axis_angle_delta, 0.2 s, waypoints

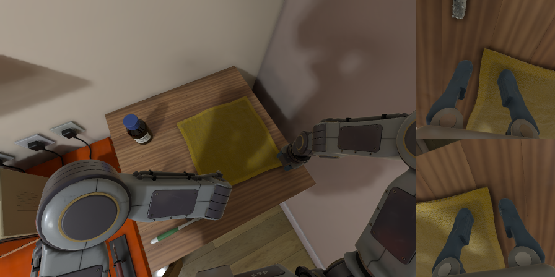R 318 -308 175, 0 0 -100, -98 -21 0, 32. L 256 -33 175, 0 0 -100, 98 21 0, 32. Base. Camera 216 -12 786, 37 -8 -93, -20 -98 0

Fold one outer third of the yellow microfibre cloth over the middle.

right position: -0.1 0.0 -2.1; rotation: 0.12 -0.99 -0.12 0.2
left position: -0.1 0.0 -2.1; rotation: -0.71 -0.69 0.14 0.2
base: 0.0 0.0 0.0
